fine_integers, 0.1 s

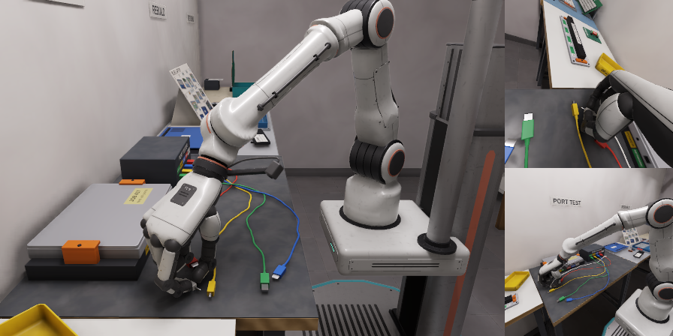R 509 417 4, 0 1 -100, 62 78 1, 0, tips 24 52 155, 26 80 157, 9 64 89, -14 61 80, -31 59 72. Base. Camera 404 935 417, 0 -94 -35, -100 0 0
50922,41736,353,-10354,-29596,-203,0,2411,5211,15464,2650,7990,15699,940,6358,8916,-1420,6140,7950,-3117,5935,7231,0,0,0

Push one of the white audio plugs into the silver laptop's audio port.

50983,41725,349,-10362,-29604,-206,304,2411,4811,15464,2550,8290,15700,938,6360,8906,-1458,6111,7955,-3014,5887,7267,5,14,-1
